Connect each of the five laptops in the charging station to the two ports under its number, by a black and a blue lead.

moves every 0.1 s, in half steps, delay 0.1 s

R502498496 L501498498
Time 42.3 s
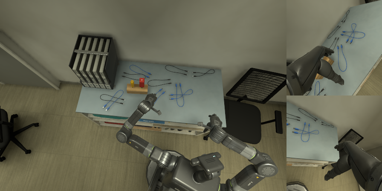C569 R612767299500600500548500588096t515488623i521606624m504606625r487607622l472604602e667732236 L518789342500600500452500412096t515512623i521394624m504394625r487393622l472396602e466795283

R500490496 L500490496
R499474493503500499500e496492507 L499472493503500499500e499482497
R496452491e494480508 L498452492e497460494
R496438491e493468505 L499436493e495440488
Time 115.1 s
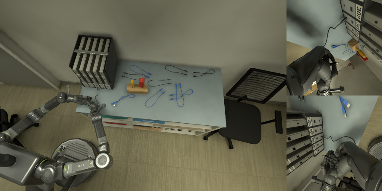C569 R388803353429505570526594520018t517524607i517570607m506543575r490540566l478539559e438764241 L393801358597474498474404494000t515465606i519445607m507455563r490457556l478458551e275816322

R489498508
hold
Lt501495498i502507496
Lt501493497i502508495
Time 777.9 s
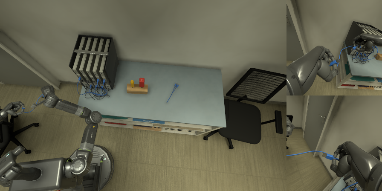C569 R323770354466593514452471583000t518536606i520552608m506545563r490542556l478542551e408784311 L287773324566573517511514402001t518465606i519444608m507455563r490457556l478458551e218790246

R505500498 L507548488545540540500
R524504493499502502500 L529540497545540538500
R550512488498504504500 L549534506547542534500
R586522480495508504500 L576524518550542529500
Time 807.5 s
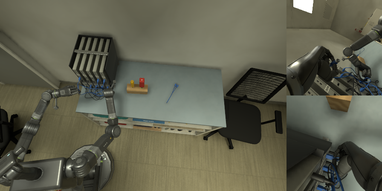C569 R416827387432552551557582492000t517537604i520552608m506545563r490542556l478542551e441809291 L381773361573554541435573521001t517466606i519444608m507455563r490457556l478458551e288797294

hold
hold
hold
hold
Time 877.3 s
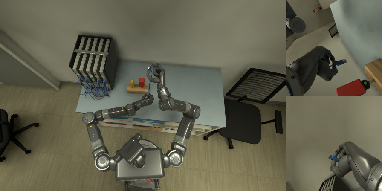C569 R507686360419495559556465575003t517533606i518558608m506545563r490543556l478542551e583757318 L513795363524530593403500525000t517461605i520452607m506457568r490460561l479461555e403784309

Lt502489494m500500497r500499497l500500498
Lt502490495i501508495m500500497r500499497l500500498
Lt501495498i500503498m500500497r500499497l500499498
Lt501500500i500499500m500500497r500499497l500499498
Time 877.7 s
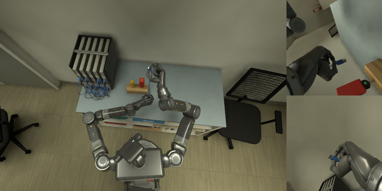C569 R507686360419495559556465575003t517533606i518558608m506545563r490543556l478542551e583757318 L513795363524530593403500525000t517461605i520451607m506457565r490460558l479460553e403784309

Lm500499499r500498499l500499499
Rt501504498 Li500499500m500499501r500498501l500499500
Lt500503500i499496500m500500503r500499503l501500501
Lt500509502i499487501m500500506r500501503l501501503
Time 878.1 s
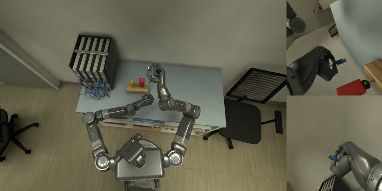C569 R507686360419495559556465575003t517533606i518558608m506545563r490543556l478542551e583757318 L513795363524530593403500525000t517462606i520449607m506456564r490458557l478459552e403784309

Lt500512500i498481501m500501508r500502507l501502507
Lt500513501i498483500r500501504
Lt500508501i498491500m500500505
Lt500504500r500500502
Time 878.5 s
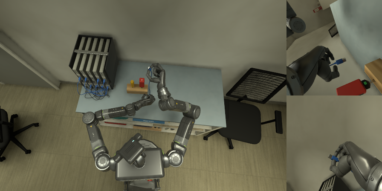C569 R507686360419495559556465575003t518533606i518558608m506545563r490543556l478542551e583757318 L513795363524530593403500525016t517475607i517430608m506457572r490459563l479461558e403784309

Ll500500501
hold
Li500501500r500500502
Lt500499500
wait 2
L498498495
L497498489
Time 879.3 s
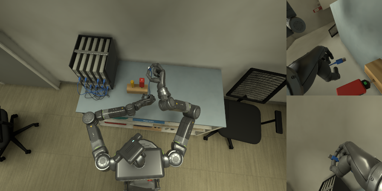C569 R507686360419495559556465575003t518533606i518558608m506545563r490543556l478542551e583757318 L513795363524530593403500525018t517476606i517430608m506457574r490460566l479461560e403784309

L495500484
L494500481
L495500479
L494498481
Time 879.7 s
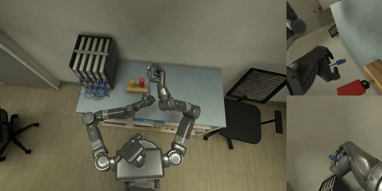C569 R507686360419495559556465575003t518533606i518558608m506545563r490543556l478542551e583757318 L513795360524530592403500525018t517476606i517430608m506457574r490460566l479461560e402785308

L496498482
L497498485
hold
L498498495
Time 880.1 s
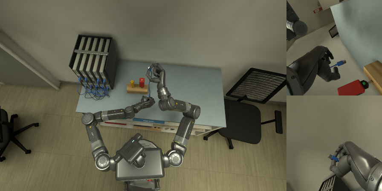C569 R507686360419495559556465575003t518533606i518558608m506545563r490543556l478542551e583757318 L512795358524530593403500525018t517476606i517430608m506457574r490460566l479461560e401786307

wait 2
L499498497
L502498505
L504496522495500502500
L508494536492500502500
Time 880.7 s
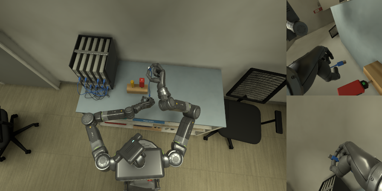C569 R507686360419495559556464575003t518533606i518558608m506545563r490543556l478542551e583757318 L512796359524531592403500525018t517476606i517430608m506457574r490460566l479461560e402785308

L509494539491500504500
L507496529494500503500
L505496516
hold
